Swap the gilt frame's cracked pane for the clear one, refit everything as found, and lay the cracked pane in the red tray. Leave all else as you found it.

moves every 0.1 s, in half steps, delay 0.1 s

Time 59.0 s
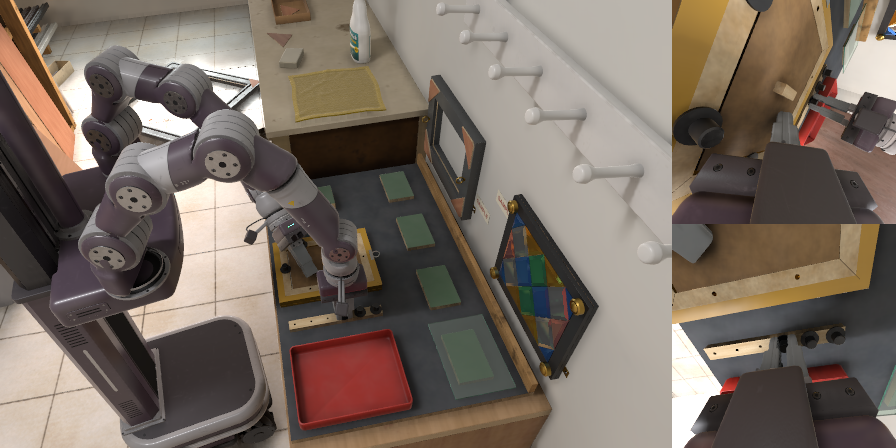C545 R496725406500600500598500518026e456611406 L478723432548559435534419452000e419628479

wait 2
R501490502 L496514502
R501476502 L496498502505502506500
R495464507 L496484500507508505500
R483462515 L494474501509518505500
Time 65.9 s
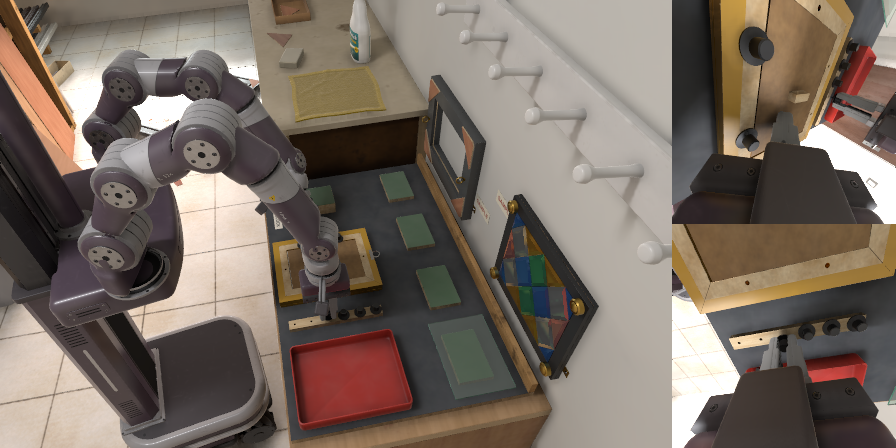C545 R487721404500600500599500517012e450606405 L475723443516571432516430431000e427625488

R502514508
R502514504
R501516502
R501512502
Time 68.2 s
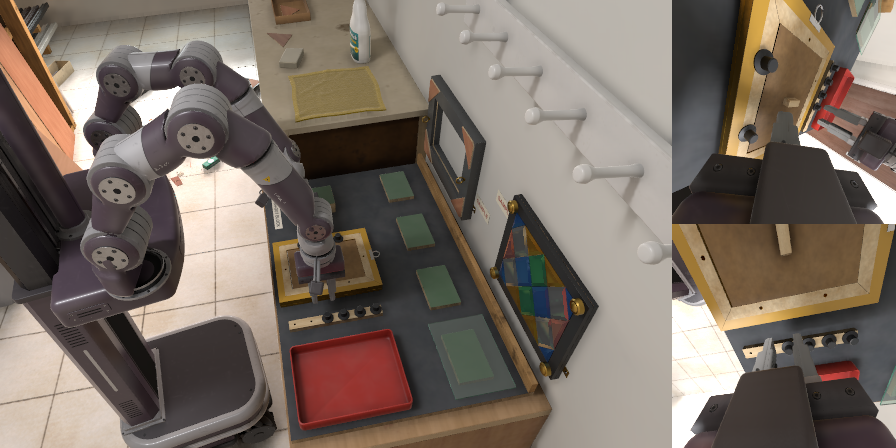C545 R484717417500600499599500517026e445602412 L480718450532566432526425440000e424622493

R469500597 L525496543488472494500
R468500600 L522496541488476494500
R470500599 L520500537491482495500
R470500599 L519506535
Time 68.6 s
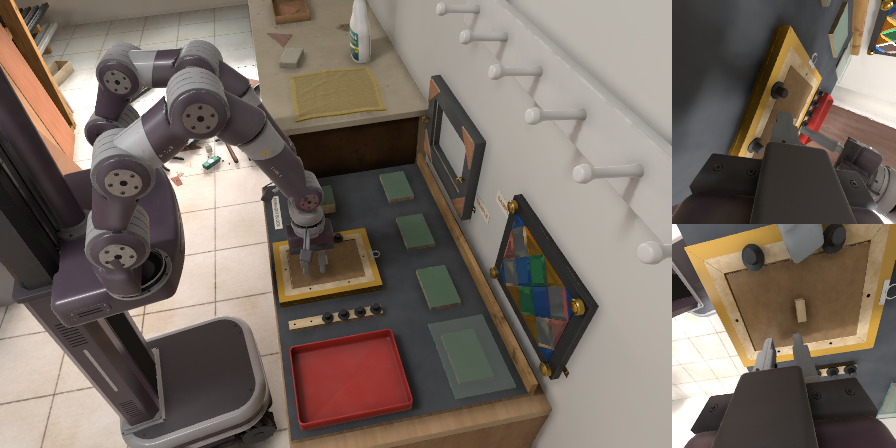C545 R478717437500600499599500517026e442601424 L486718459545559433533420451000e423624497

R472500593 L513518527
R473500586 L507526514500498500500
R479500568 L499530503
R485502547 L497526499
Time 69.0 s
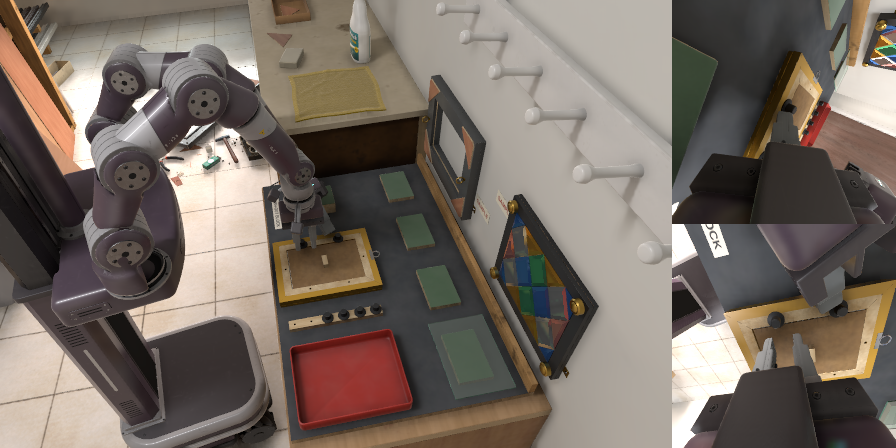C545 R473717454500600499599500517026e439602433 L488722463546559434534419452000e425628499

R492504526 L497520499
hold
hold
R502500499
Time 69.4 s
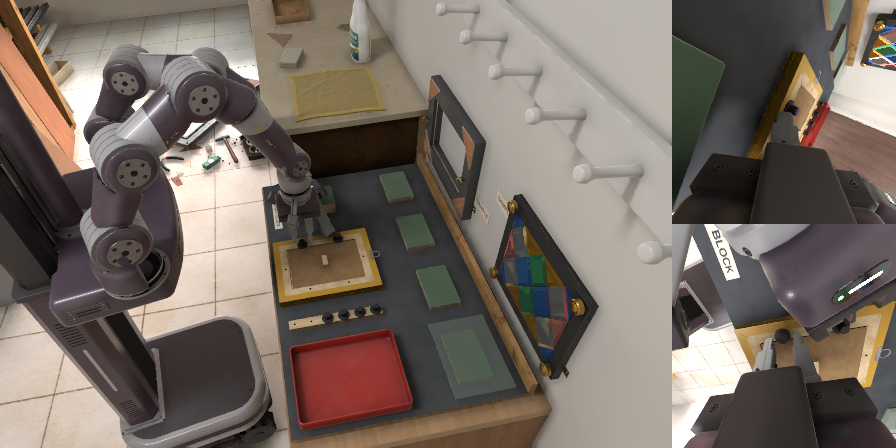C545 R471717457500600500599500517026e439603435 L488722463547557433533418453000e425629500

hold
hold
R500510500
R498520501
R498524501
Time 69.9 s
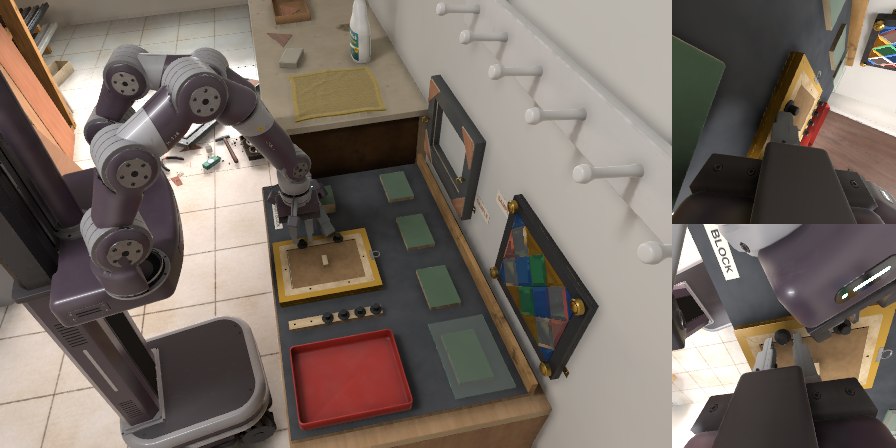C545 R471719457500600500599500517026e440604436 L488722463547557433533418453000e425630500

R498522501
R498514501
hold
hold
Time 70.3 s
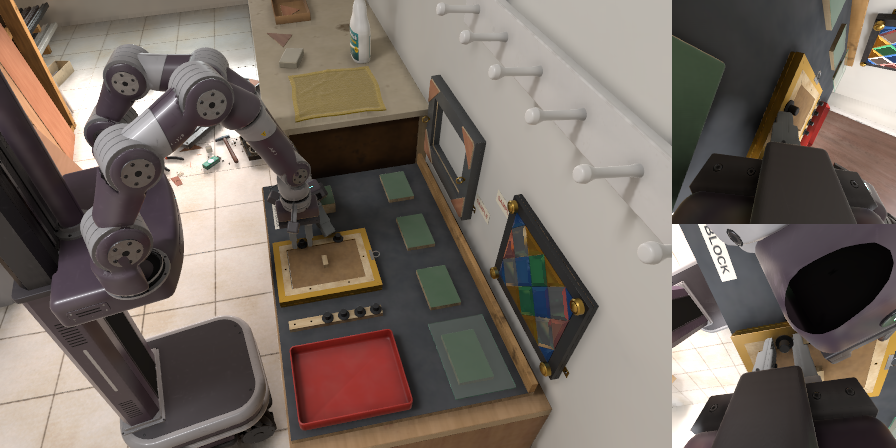C545 R471722457500600500599500517026e441606437 L488722463547557433533418453000e425630500

R502500499500500500473
hold
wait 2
R502498499
R502484499
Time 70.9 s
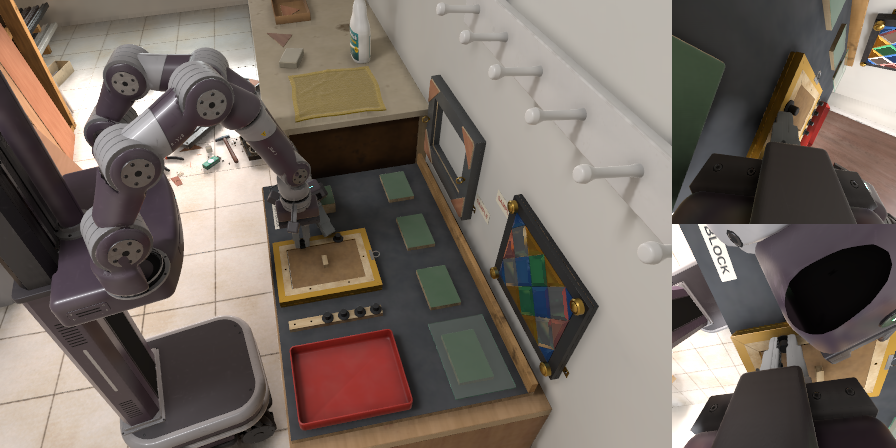C545 R471722457500600500599500517012e441606437 L488722463547557433533418453000e425630500

R501466497
R502454490
R503462479
R507478454
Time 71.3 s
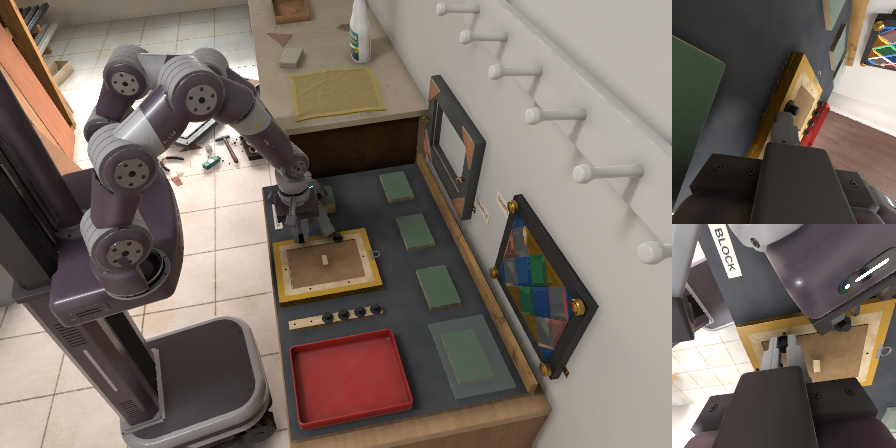C545 R471715455500600500599500517012e437601433 L488722463547557433533418453000e426630500

R511492430
R513500412
R516500399
R516500395
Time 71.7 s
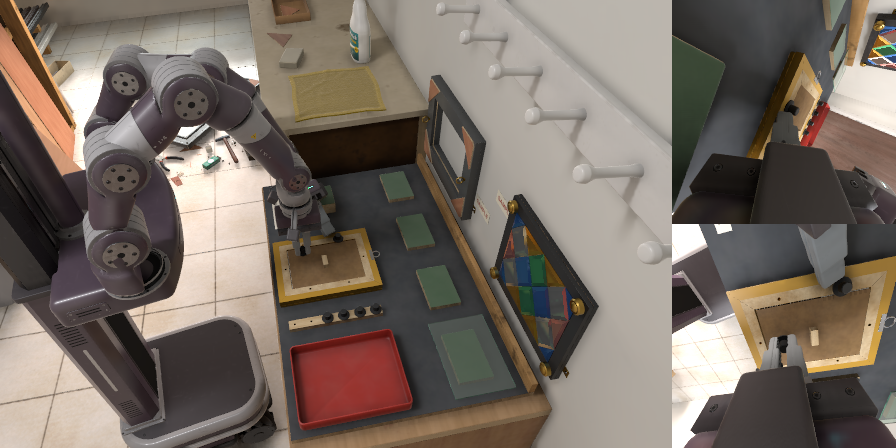C545 R474714438500600501599500517012e438599424 L488722463547557433533418453000e425630500

R513502394498500501500
R514502396
R514502396498500501500
R515500402
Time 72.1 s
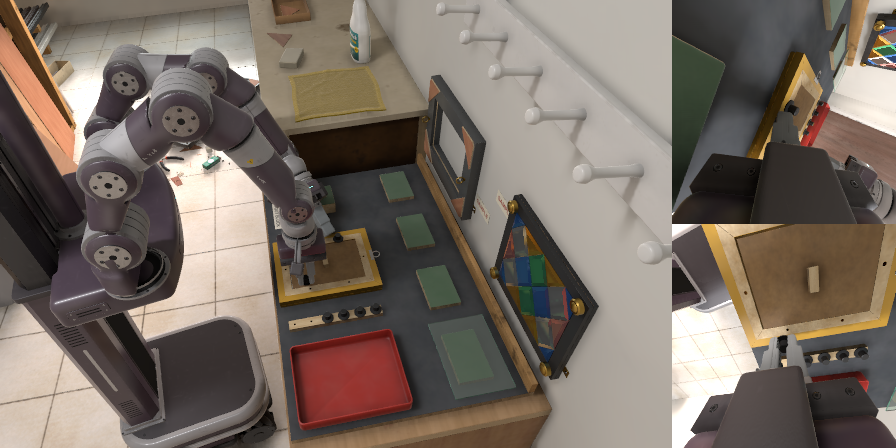C545 R476714417500600501599500517012e440598412 L488722463547557433533418453000e425630500

R513502412
R509514436
R506528462
R505534482
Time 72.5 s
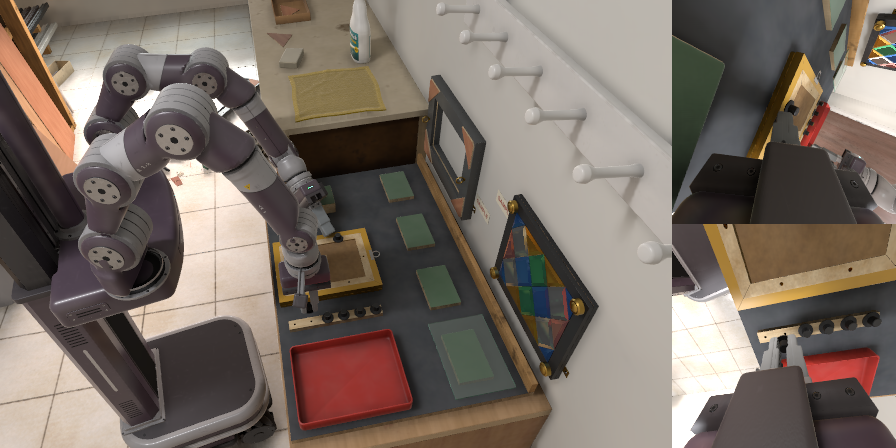C545 R478717403499600500599501517012e443600404 L488722463547557433533418453000e425630500

R502532495
R500522500
hold
hold
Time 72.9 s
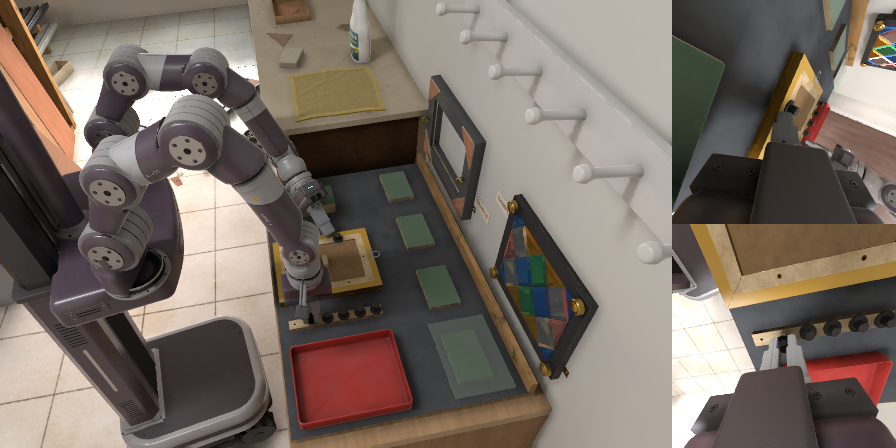C545 R478721402500600500599500517012e446603404 L488722463547557433533418453000e425630500

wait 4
R502502504
R501504506
R502510508
R502514508
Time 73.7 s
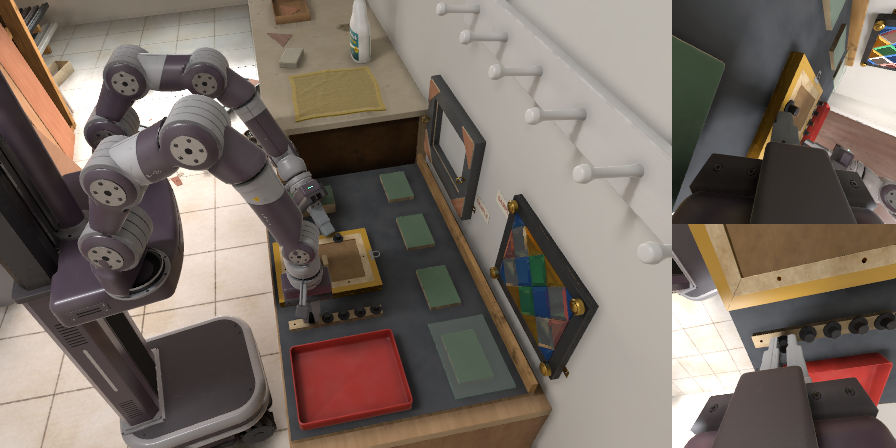C545 R479722403500600500599500517012e446604404 L488722463547557433533418453000e425630500

R500516504
R501516502
R501516502
hold
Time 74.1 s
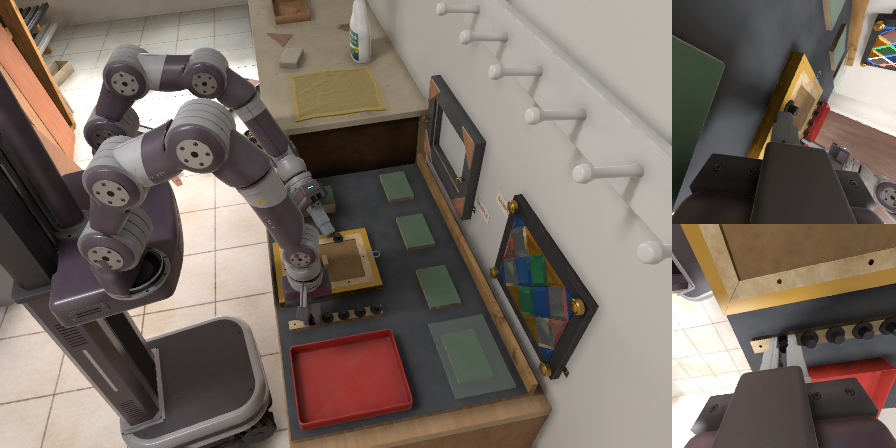C545 R478725403499600500599501517012e448605404 L488722463547557433533418453000e425629500

hold
R501500502
hold
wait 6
R501500502500500500514
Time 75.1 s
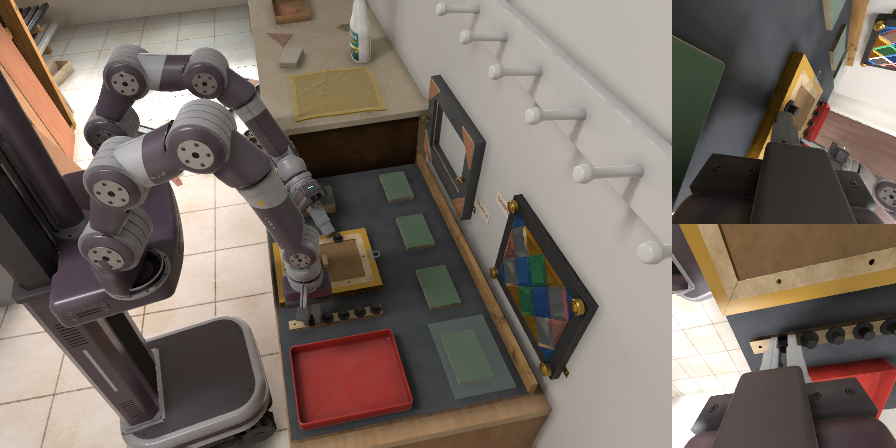C545 R478725403500600500599500517012e448605404 L488722463547557433533418453000e425630500

hold
hold
hold
R502496499 L497518499
R502482499 L497506499
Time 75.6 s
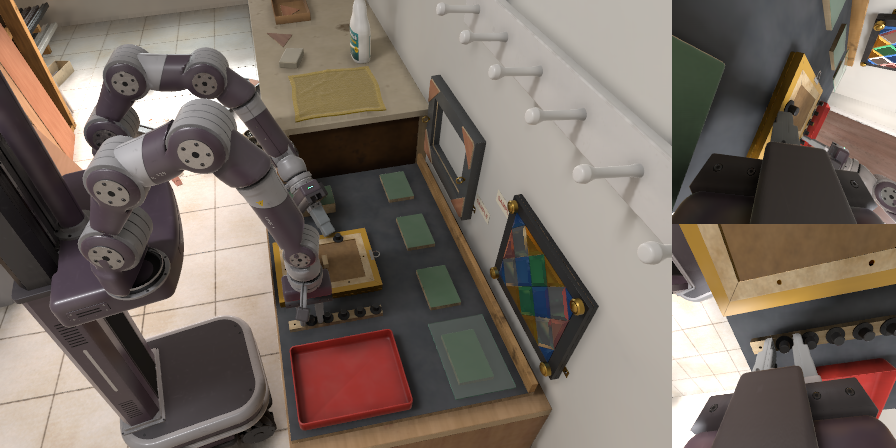C545 R478724403500600500599500517026e448605404 L488722463547557433533418453000e425629500

R502468504 L494492496504502505500
R503462516 L481484489506506504500
R505464533 L471480481505510502500
R512478557 L459492475504510500500
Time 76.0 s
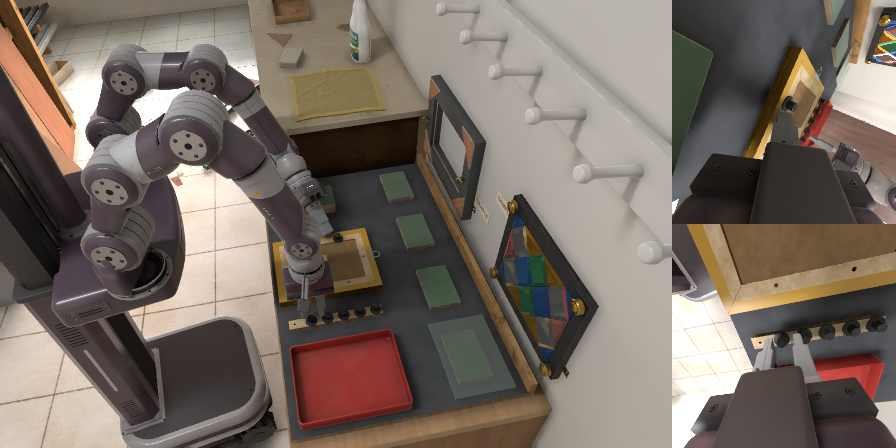C545 R480718406500600500599500517026e444601406 L485720461543560433533420449000e424625498

R518492580 L462504476503508501500
R524500595 L475516485501506502500
R525500603502500499500 L486522494
R526500605 L495522498
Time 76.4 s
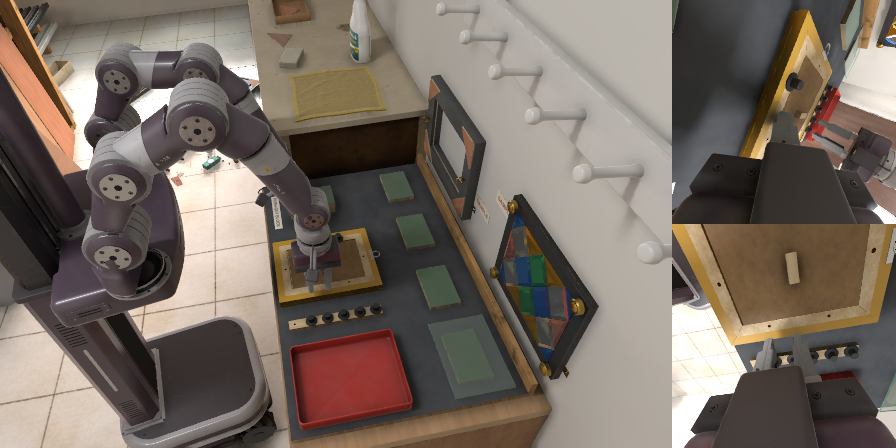C545 R484717425500600499599501517026e445602417 L480722457540561432531421447000e423626497

R526500605 L496520500
R528500604 L496522500
R530502603
R528502600
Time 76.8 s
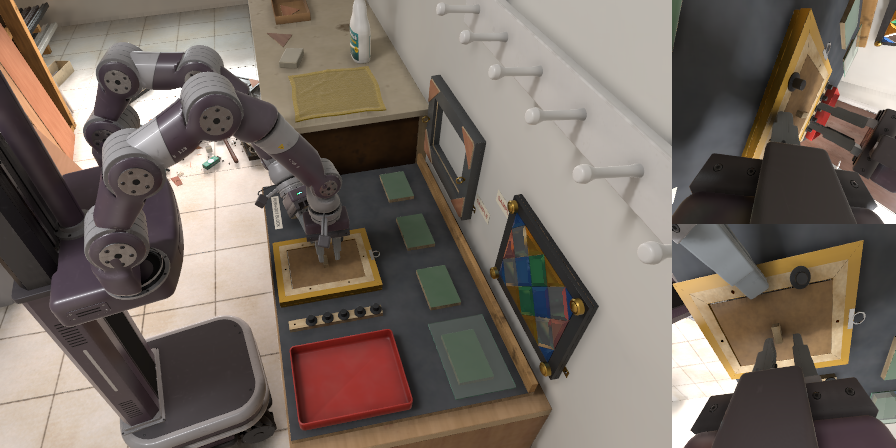C545 R489716446500600500599500517026e448607428 L480722457541560431530420449000e423627497

R525502588
R519502566
R512502543
R508502521
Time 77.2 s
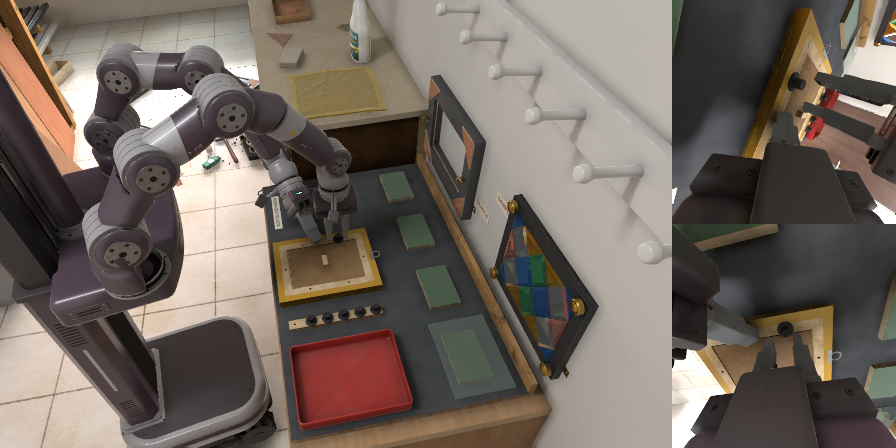C545 R493717461499600500598501517026e449612436 L480722457541559431530419449000e423627497

hold
hold
hold
R500500500
hold
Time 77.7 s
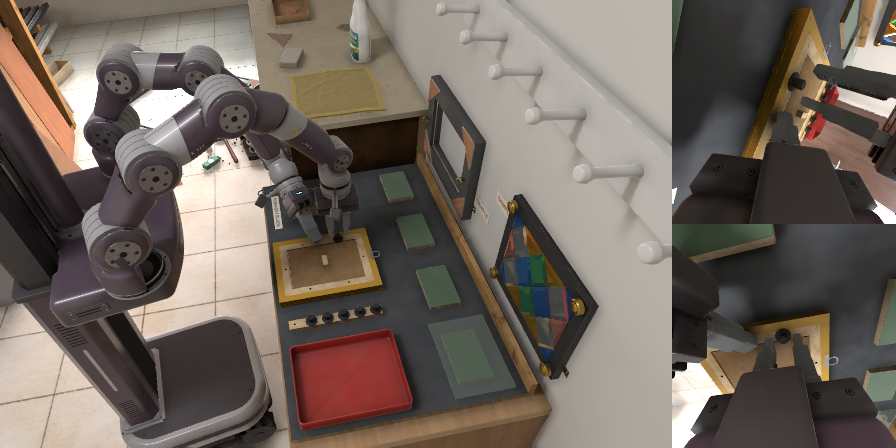C545 R493717461500600500598500517026e449612436 L480722457541559431530419449000e423627497

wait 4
R499500498
hold
hold
R500502500
R500512500
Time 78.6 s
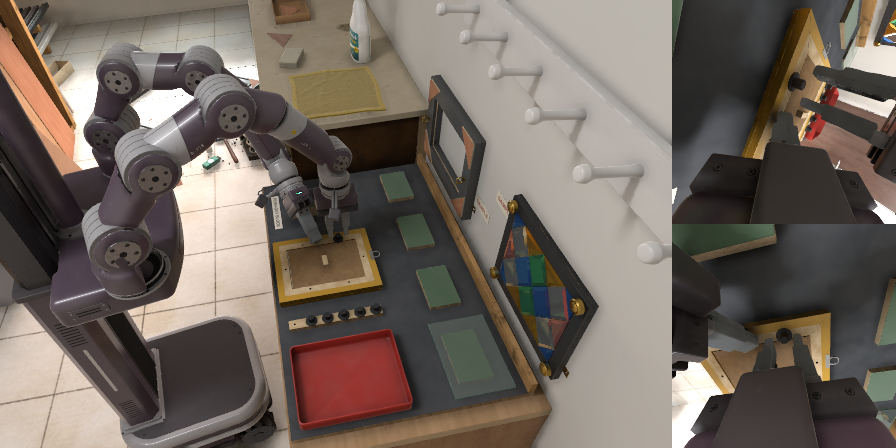C545 R493717461500600500599500517026e449612436 L480722457541559431530419449000e423627497

R500522500
R500524500
R498522501
hold
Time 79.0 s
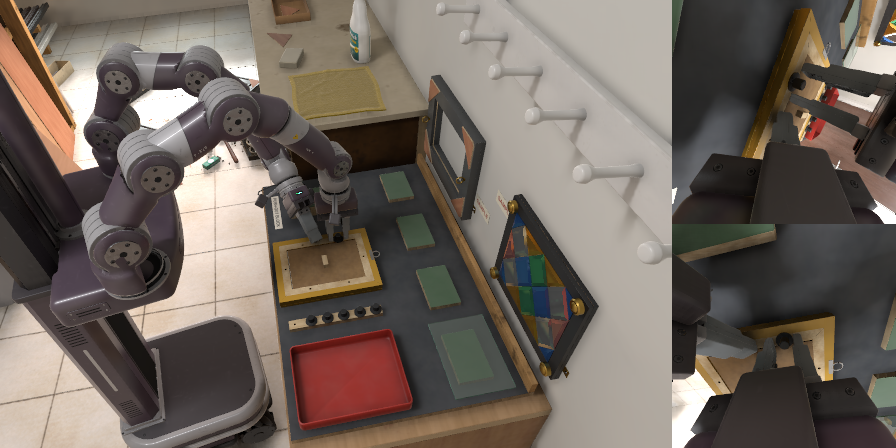C545 R493722461500600500599500517026e451615437 L480722457541559431530419449000e423627497

R500504500
hold
R502500499500500500473
hold
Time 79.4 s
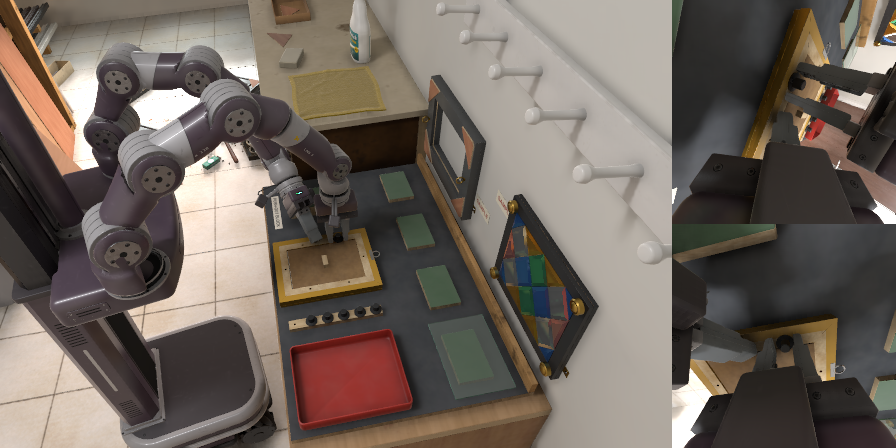C545 R493722461500600501599500517013e451615437 L480722457541559431530419449000e423627497

hold
hold
R500490500
R500472500
R497458493
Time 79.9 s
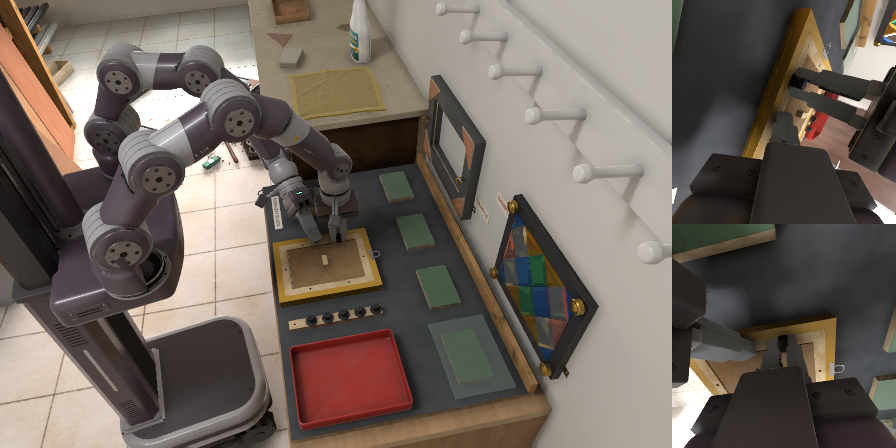C545 R493720461500600500598500517012e450614437 L480722457541559431530419449000e423627497

R493460481
R485472459
R473486431
R465496408
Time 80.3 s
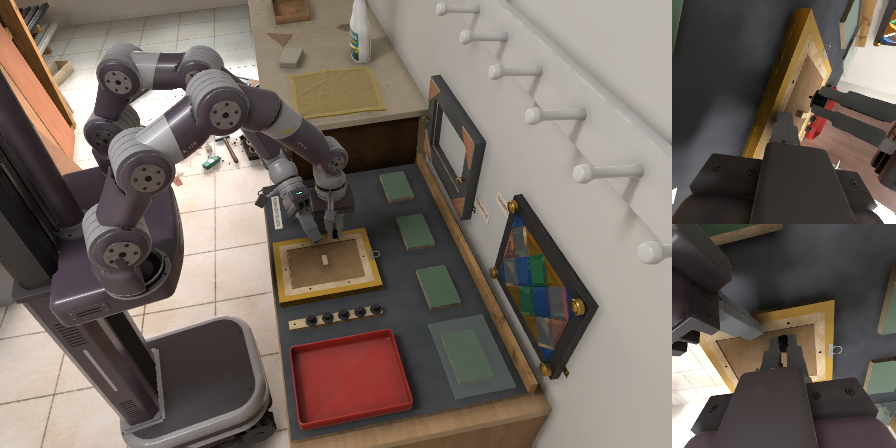C545 R489714453500600501598500517012e446607431 L480722457541559431530419449000e423627497

R461500397
R460500393
R460500393
R460500393
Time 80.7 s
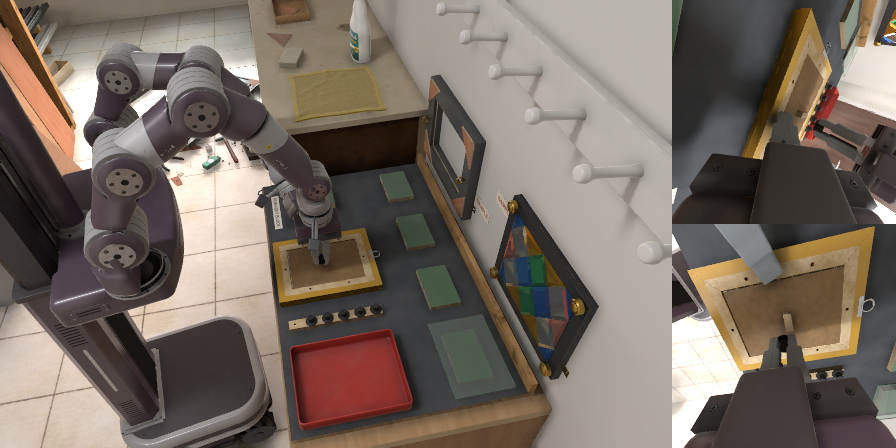C545 R481714431500600501599499517012e442600419 L480722457541559431530419449000e423627497

R459500391
R460500395
R460500399
R467506414
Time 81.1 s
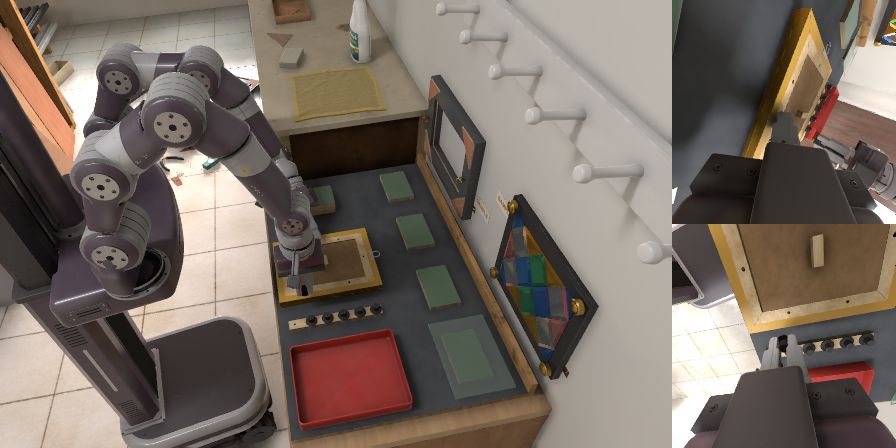C545 R473714410500600501599499517012e438597408 L480722457541559431530419449000e423627497

R477518438
R487528464
R497536484
R500530496
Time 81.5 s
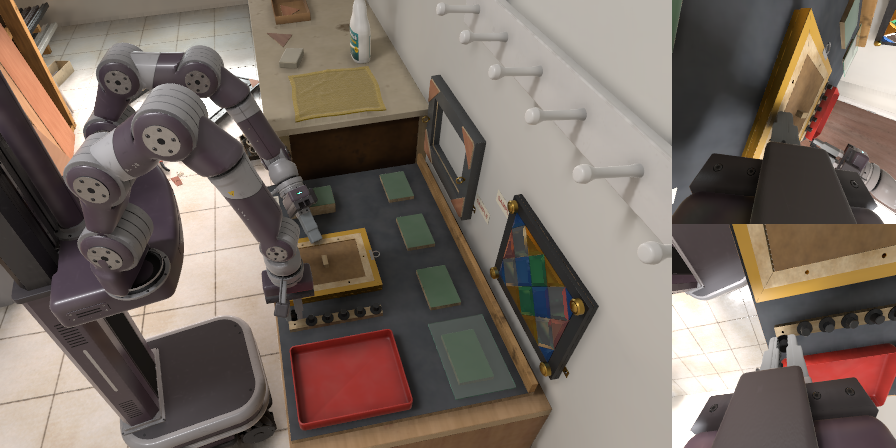C545 R470719400500600500599500517012e440599403 L480722457541559431530420449000e423627497

R501516502500500500500
hold
hold
hold
hold
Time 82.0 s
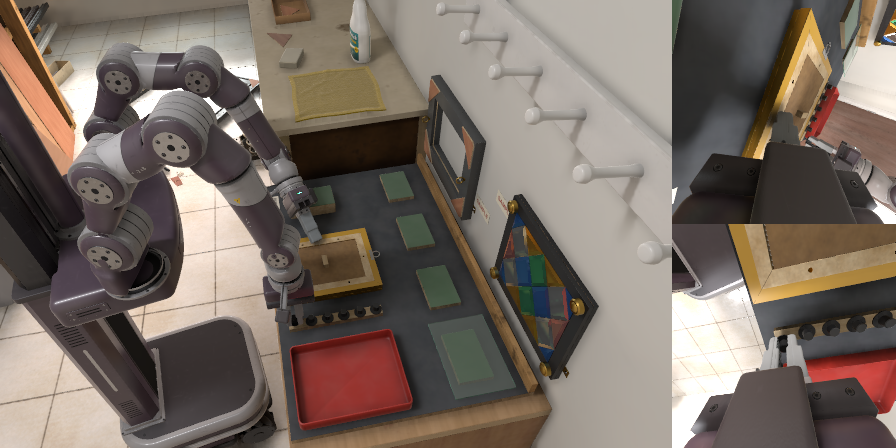C545 R470721400500600500599500517012e441600402 L480722457541559431530420449000e423627497

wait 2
R501504502
R499508503
R498512505
R499514507
R500516504
